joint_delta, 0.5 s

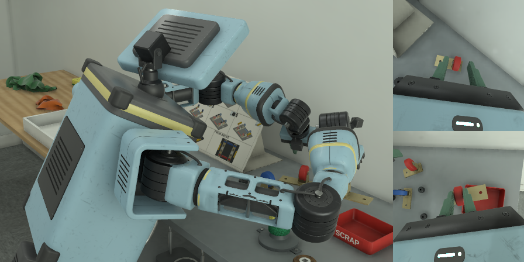R joints 107 45 -66 102 -106 76 21, 610 -183 159, 47 30 -83, 55 -84 0, 22. L joints 124 6 -99 74 -118 97 108, 644 75 121, 47 41 -78, 66 -75 0, 45. Torso joints 397. Base. Camera -304 -1337 809, 36 87 -35, 93 -38 0

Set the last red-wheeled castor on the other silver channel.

R501500500501500500501478 L460510477496465450496500 B500500500
